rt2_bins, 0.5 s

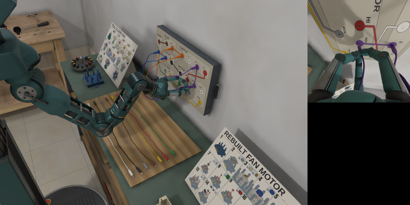R 683 -126 1122, 95 -28 -11, -5 -49 87, 1, tips 0 -3 151, 13 7 150, -8 4 154. Base. Camera 121 -834 1766, 38 67 -63, 88 -48 2

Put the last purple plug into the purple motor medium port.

0 108 127 128 128 128 128 255 128 129 127 127 127 128 130 127 127 128 128 128
